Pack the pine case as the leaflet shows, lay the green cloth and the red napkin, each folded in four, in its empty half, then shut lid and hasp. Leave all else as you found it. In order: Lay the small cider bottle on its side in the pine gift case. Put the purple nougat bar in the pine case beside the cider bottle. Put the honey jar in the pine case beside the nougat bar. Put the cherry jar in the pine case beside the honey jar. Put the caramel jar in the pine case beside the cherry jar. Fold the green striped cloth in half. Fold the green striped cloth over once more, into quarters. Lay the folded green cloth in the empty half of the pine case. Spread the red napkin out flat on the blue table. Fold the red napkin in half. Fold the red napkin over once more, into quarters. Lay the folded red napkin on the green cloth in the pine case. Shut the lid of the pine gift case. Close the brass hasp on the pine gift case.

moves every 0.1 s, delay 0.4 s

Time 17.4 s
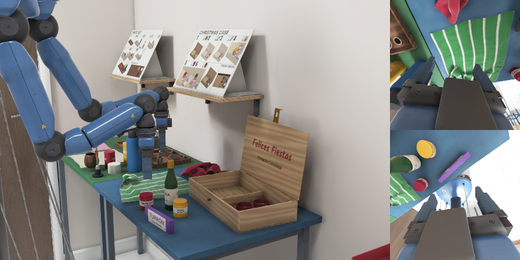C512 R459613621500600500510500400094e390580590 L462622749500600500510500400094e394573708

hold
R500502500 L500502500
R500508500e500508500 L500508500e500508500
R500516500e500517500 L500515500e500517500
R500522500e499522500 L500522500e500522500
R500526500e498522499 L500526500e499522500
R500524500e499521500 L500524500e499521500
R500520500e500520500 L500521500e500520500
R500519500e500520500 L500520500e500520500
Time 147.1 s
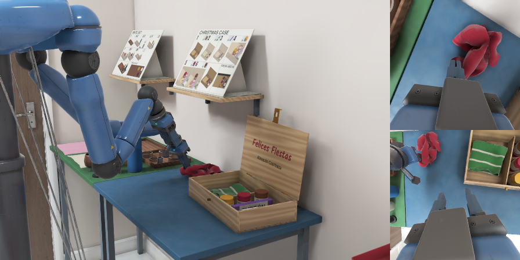C512 R477605696537587532566500425050e424605624 L489649765536588530571495429002e397588713

L486461491500508502500
L485461489501507500500
L483461487503505498500
L480461486504504496500
L479461485504502494500
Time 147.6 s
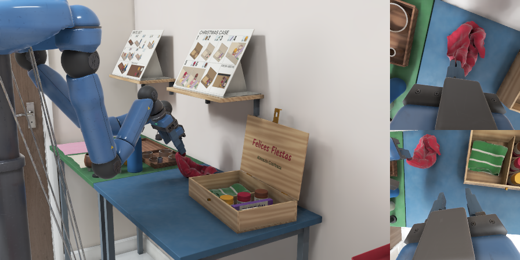C512 R477605696537587532566500425050e424605624 L484631761534591523559499419002e394590712

L479462484505501492500
L478464484505501491500
L479466484505500491500
L484473488504500493500
L490483492503500496500
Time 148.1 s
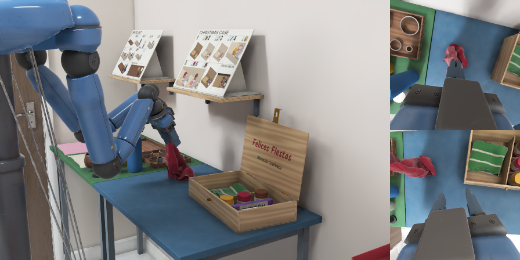C512 R477605696537587532566500425050e424605624 L474609754541588525552500414002e387595708

L496492496
L499498499
hold
hold
hold
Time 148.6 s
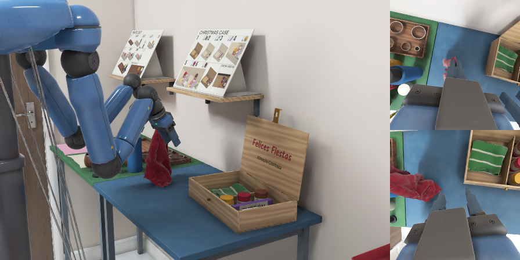C512 R477605696537587532566500425050e424605624 L464593747552579532551500414002e379600703

hold
hold
hold
hold
hold
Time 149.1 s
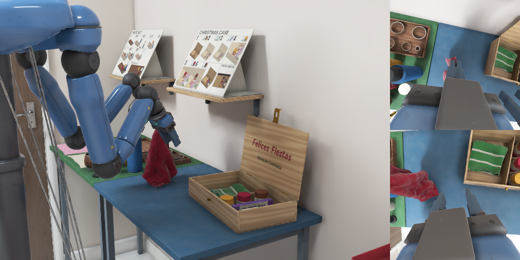C512 R477605696537587532566500425050e424605624 L464593747552579532551501414002e379600703

hold
hold
hold
hold
hold
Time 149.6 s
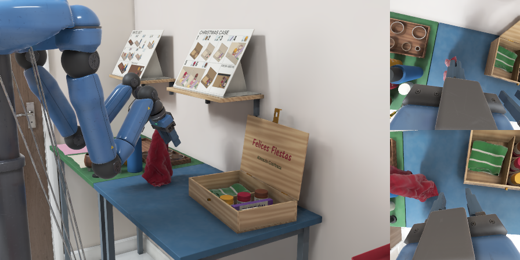C512 R477605696537587532566500425050e424605624 L464593747552579532551501414002e379600703

hold
hold
hold
hold
hold
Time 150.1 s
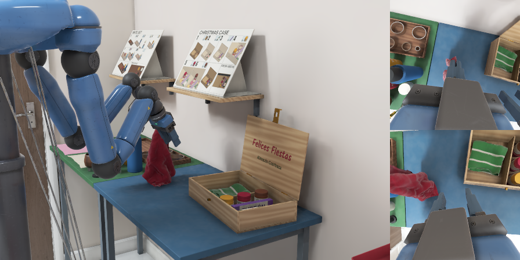C512 R477605696537587532566500425050e424605624 L464593747552579532551501414002e379600703

hold
hold
hold
hold
hold
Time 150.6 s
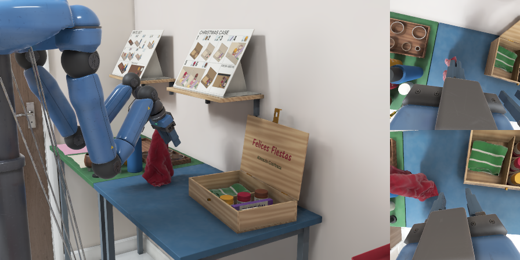C512 R477605696537587532566500425050e424605624 L464593747552579532551501414002e379600703

hold
hold
hold
L499500499501504500500
L499500498503508501500
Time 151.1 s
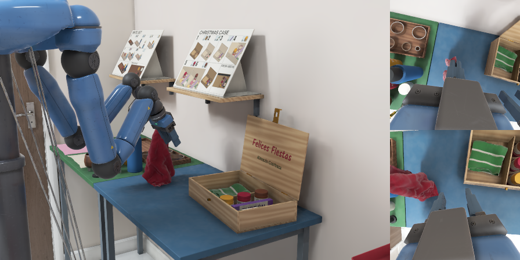C512 R477605696537587532566500425050e424605624 L464593747552579532551501414002e379600703

L498500497507515502500
L496501495510522503500
L495502494511526504500
L495503494512529504500
L494503493513530505500
L493505492513530506500
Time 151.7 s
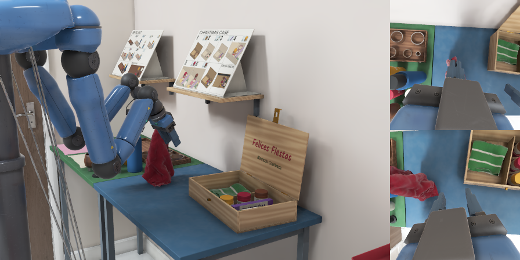C512 R477605696537587532566500425050e424605624 L464593746556578528536508407002e378601703

L486515487512529508500
L479525482510526510500
L474531478508521512500
L472534477507517513500
L471535478506515513500
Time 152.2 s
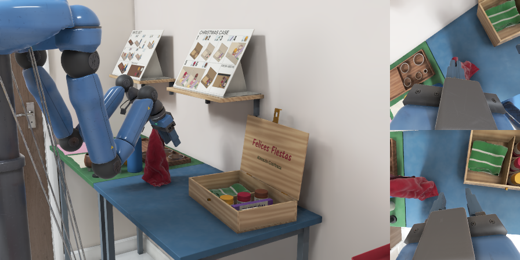C512 R477605696537587532566500425050e424605624 L460596741560579514481531407002e373602704

L471535479505513512500
L470536480504511511500
L468535481503508510500
L467534483501506509500
L467534484500504509500
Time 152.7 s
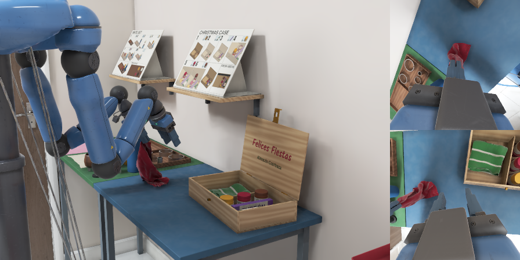C512 R477605696537587532566500425050e424605624 L446614729544589507442534426002e362606697

L467534484500502508500
L467534485500501507500
L467533486499501506500
L468531487499500505500
L475524489499500504500
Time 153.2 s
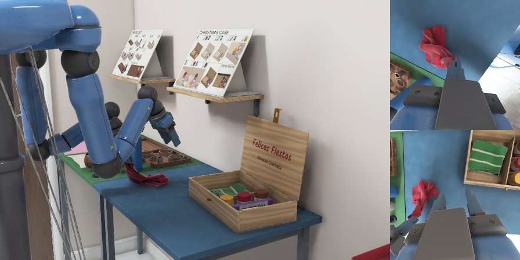C512 R477605696537587532566500425050e424605624 L428633720528596505428524435002e346608688

L484516493499500503500
L492507497
L498502499500500501500
hold
hold
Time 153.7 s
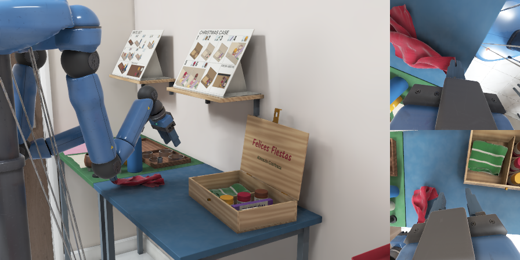C512 R477605696537587532566500425050e424605624 L412649712519598503426517435002e329606681

hold
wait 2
R497505503499499500500 L500505500
R493512508498497502500 L500510500
R487522514497494504500 L499512500
R482530520497492505500 L499511500500500500533
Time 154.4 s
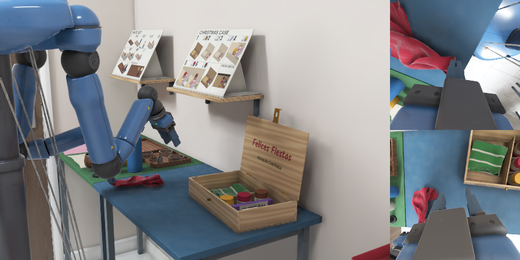C512 R477605696537587532566500425050e424605624 L411650712518598503426516435002e327606681

R479535523496491505500 L500507500
R479536524496491505500 L500501500
R478536524496491506500 L500492500
R478536523496491506500 L500484500
R479534523496491506500 L501476500
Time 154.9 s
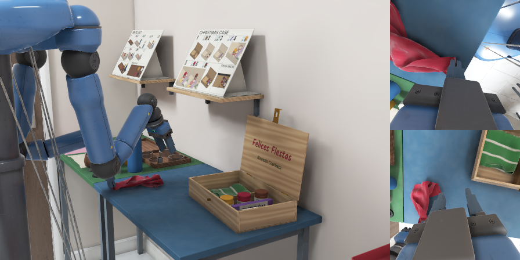C512 R471617703529590531573500431050e423605624 L411656712517598503426515435002e327605681

R481531521496491506500 L501472501500499500500
R486524515497493504500 L504477507499493499500
R490515510499496503500 L507486514497487499500
R495506504499498502500 L509492518496484499500
R499501501 L509496519497483498515
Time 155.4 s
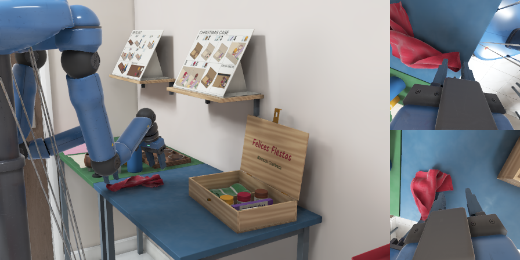C512 R459636716514595527583503444050e422604628 L411648712518598503426516435035e328606681

L510497520497483498500
L510497521497483498500
L511497521497483498500
L511496522497483498500
L511496523497483498500
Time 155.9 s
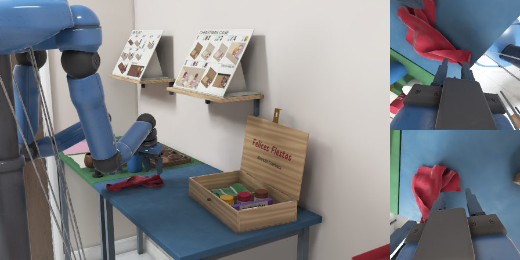C512 R455642720509597524586505449050e423603632 L415642720520598503446514417035e335607683

L512497523497483498500
L512497523497483498500
L511496522497483498500
L510496521497483498500
L510497520497482499500
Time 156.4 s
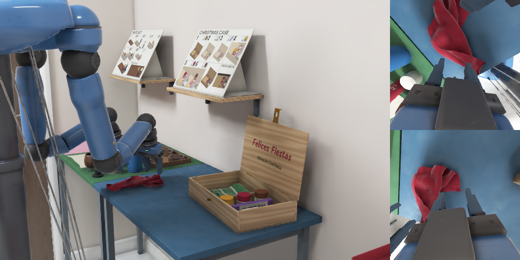C512 R455642720509597525586505449050e423603632 L421640733522597504476509403050e344608687

L509497520497482499500
L509497519498484498500
L507498515498487498500
L505498510498491499500
L502498505499495499500
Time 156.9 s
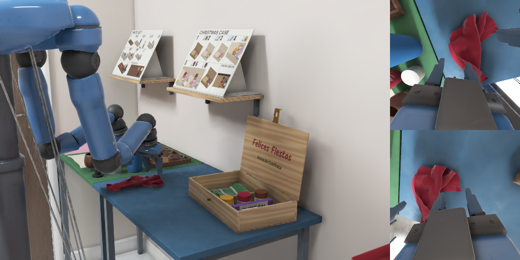C512 R455642720509597525586505449050e423603632 L427638745524597505510503401050e353607694

hold
hold
hold
hold
hold
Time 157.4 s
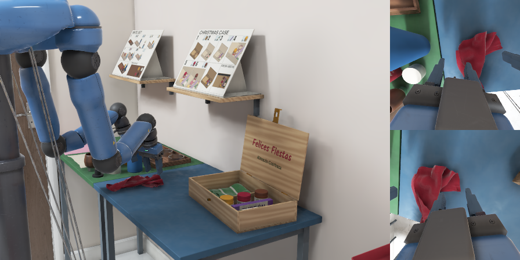C512 R455642720509597524586505449050e423603632 L430637751525597507528499404050e357606698

L500500500
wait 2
R501506502
R503513504
R504522506501499500500
R504528508
R502527505
R501523502
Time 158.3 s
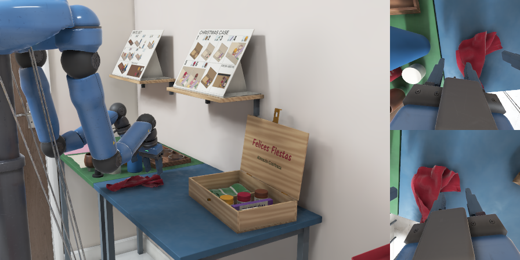C512 R455643720509596525586505449050e423603632 L430638751525597507527500404050e357606698

R500517500
R499510499500500500488
R497505501
R494503503500500500476
R492503504
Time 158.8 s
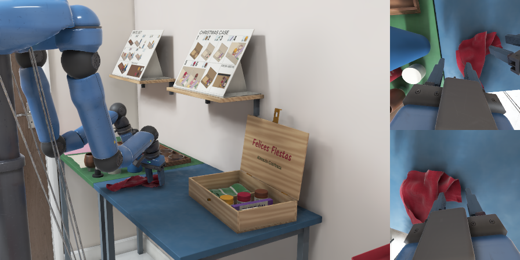C512 R457657723509596525586505450050e424602633 L430638751525597507527500404050e357606698

R491503505500500501462
R491503505
R492503505500500501490
R496503502500500501494
R498503500500500501494 L501500500
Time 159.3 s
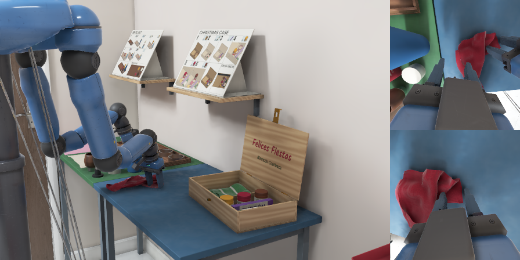C512 R456659723510596525586504450036e423602634 L430637751525597507527500404050e357606698

hold
R500503499500500500500
hold
hold
hold
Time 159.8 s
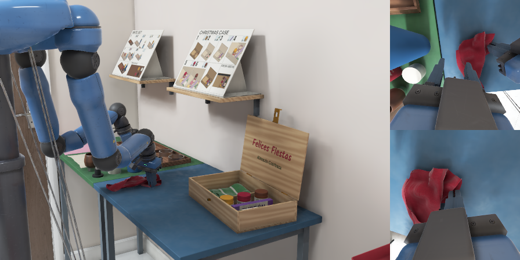C512 R452659725509596525586505450003e423602635 L429637751525597507527500404050e357606698

hold
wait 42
R500497496
R501490494499499500500
R504486493499494499500
R506485491498488497500
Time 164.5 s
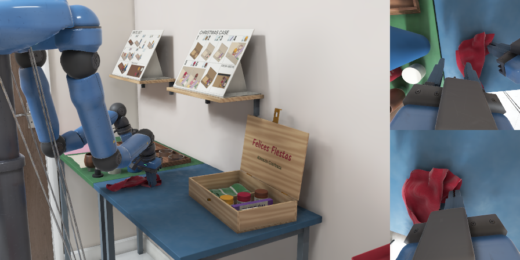C512 R453659725509596526586505450003e423602634 L430637751525597507527500404050e357606698

R508489491496482496500
R509493492494476495500
R511495493494473494500
R512496492494473494500
R511495492494473494500
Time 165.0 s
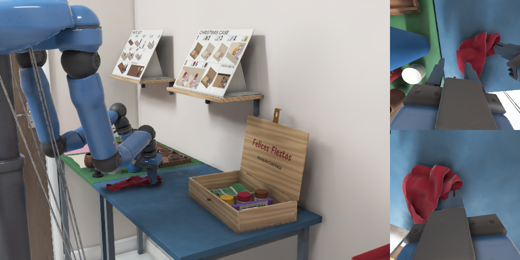C512 R454654722509597525591503458002e423602632 L430638751525597507527500404050e357606698

R511495492494473493500
R511495492494475494500
R509496493495478495500
R506497496496484496500
R504498497498490497500
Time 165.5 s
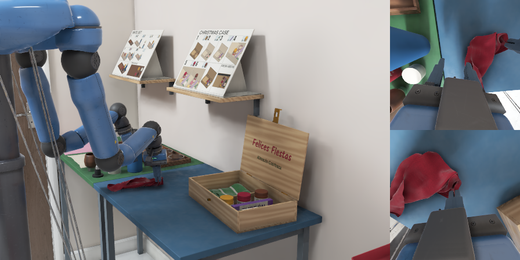C512 R460651718508598518599490506002e425602634 L430638751525597507527500404050e357606698

R502499499499495499500
hold
hold
hold
hold
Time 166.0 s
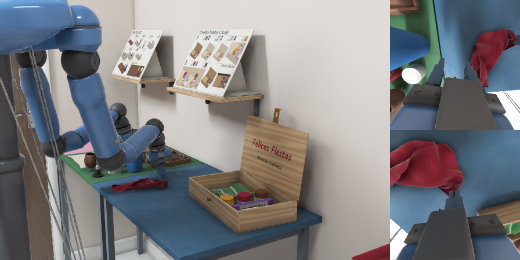C512 R464649715511598514590484541002e426601634 L430638751525597507527500404050e357606698

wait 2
R500500500503500501500 L506502496500501500500
R500500499506499503500 L515505491
R501500499512499506500 L526508484499501500500
R501500499516499509500 L536511478498502500500
R501500498518498510500 L541513475498503499500
R501499499518498509500 L541515475498503499500
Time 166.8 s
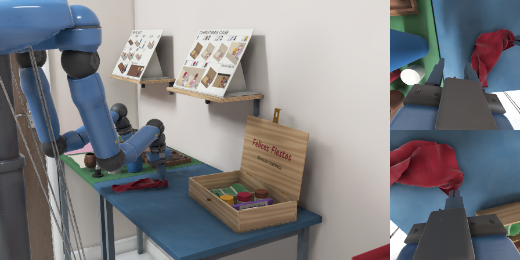C512 R464649715510598517589484542002e426602633 L432638750525597506527499404050e358606698

R500499499514499507500 L531521481498502499500
R499499500508499504500 L519527488
R499500500504500502500 L508528494499501499500
L502525499
R500500500 L500518501
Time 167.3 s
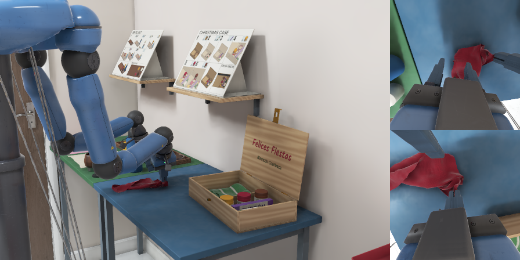C512 R465649714494589545590486540002e425605623 L452646738526597503523497403050e366605700

L500512500500500500488
L500506497
L501504493500500500476
L502504491
L501504491499500500474
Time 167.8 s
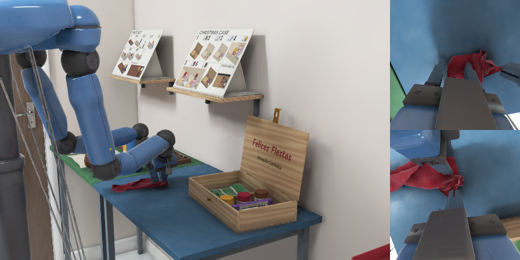C512 R465649714491586550591487540002e424605620 L455659736526596501522495403050e368604699

L500504493
L500505494500500501493
L500505495500500501494
L499504498500500500495
L499501500500500500495
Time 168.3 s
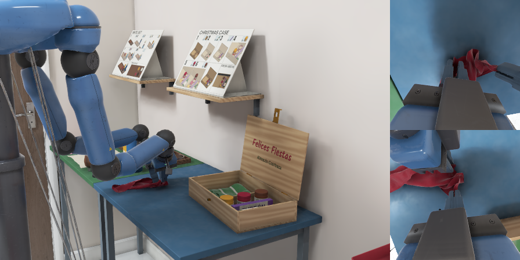C512 R465649714491586550591487540002e424605620 L456659733527596501522495403013e368604699

L498496502499500501495
L498488506
L499482508500500500500
L498483507
L498488504
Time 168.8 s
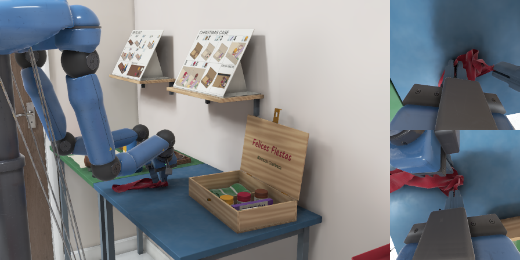C512 R465649714491586549591487540002e424605620 L456659732526596501522495403010e368604698

L500494502
hold
hold
hold
hold
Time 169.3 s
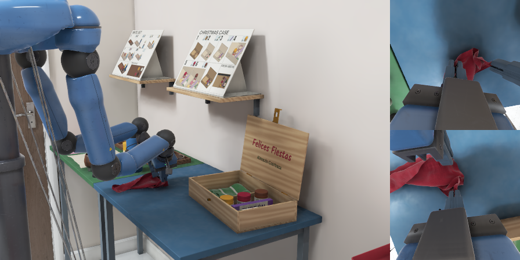C512 R465649714491586549591487540002e424605620 L455651735526596501522495403008e368604699

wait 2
R502494500499500498500 L502493502501499499500
R506487501498500495500 L504485504502498498500
R512477503497501492500 L508473508503497496500
R516468504496501489500 L511463511503496494500
R519461505496501486500 L512457513504495493500
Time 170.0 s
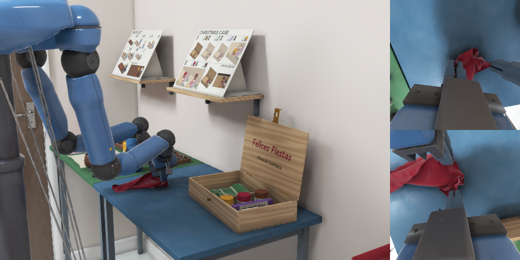C512 R465649714491587549591487540002e424605620 L455651735526596501522495403008e369604699

R520458504495501485500 L513455514505495493500
R521457504495502485500 L514455513505494493500
R521456504495502485500 L513455513505494493500
R519455503495502484500 L510454513505494492500
R516454501495502484500 L507454512505494492500
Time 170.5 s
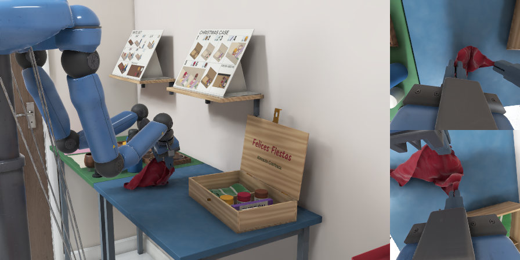C512 R473633716510589544587471540002e426604625 L461633741535593510529499404008e371603701

R513454498495502485500 L502455510505494493500
R509457496495501486500 L499457508505495493500
R506468496496501489500 L498468506504496495500
R503480497498501493500 L498480504502497497500
R502490498499500496500 L499490501501499498500
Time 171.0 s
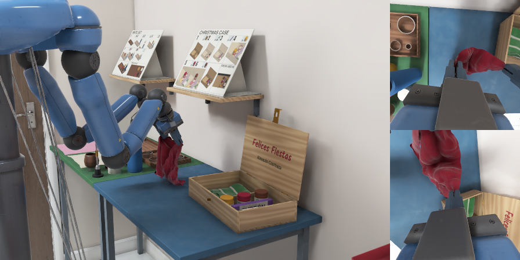C512 R483608717537586535577450540002e430600636 L466608748546586523540503408008e378600704

hold
L500500500
hold
hold
hold
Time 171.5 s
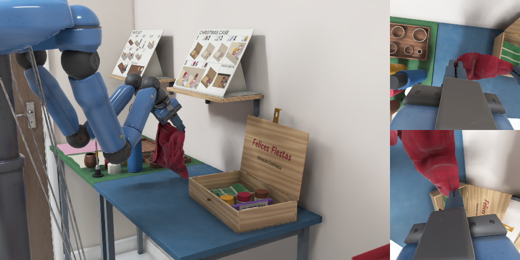C512 R486595716550581530569441542002e430598642 L465595750551581530545505411008e381599705

hold
hold
hold
hold
hold
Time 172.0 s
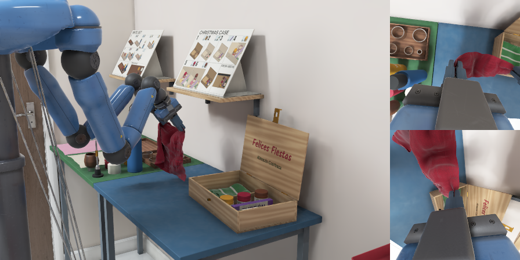C512 R486595716550581530569441542002e430598641 L465595750551581530545505411008e381599705

hold
hold
hold
hold
hold
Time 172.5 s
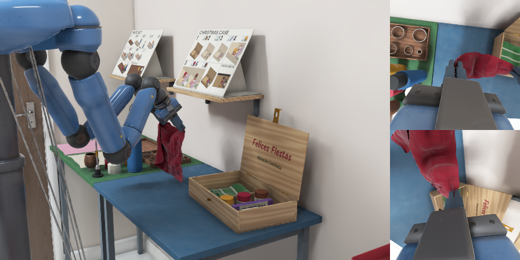C512 R486595716550581530569441542002e430598641 L465595750551581530545505411008e381599705

hold
hold
hold
hold
hold
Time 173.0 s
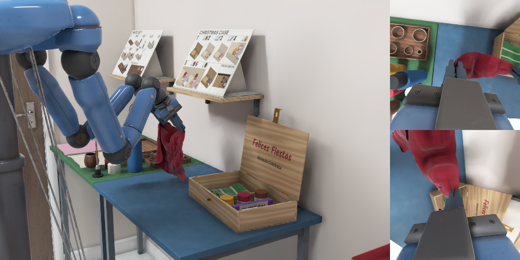C512 R486595716550581530569441542002e430598641 L465595750551581530545505411008e381599705

hold
hold
hold
hold
hold
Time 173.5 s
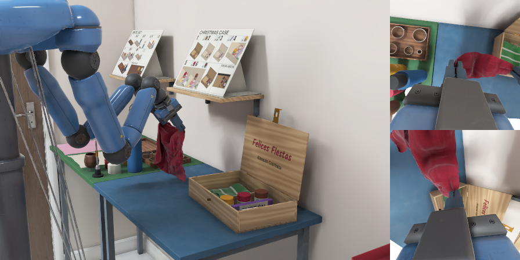C512 R486595716550581530569441542002e430598641 L465595750551581530545505411008e381599705

hold
hold
hold
hold
hold
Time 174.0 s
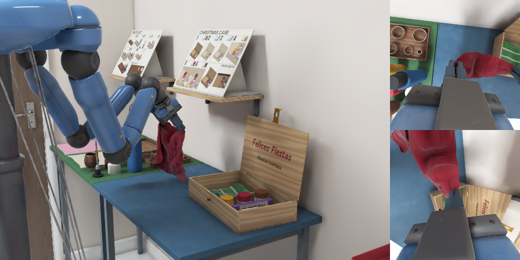C512 R486595716550581530569441542002e430598641 L465595750551581530545505411008e381599705

hold
hold
R492501496 L492501497
R483502491 L482502493
R470503484 L468503487
R460503478 L456504483
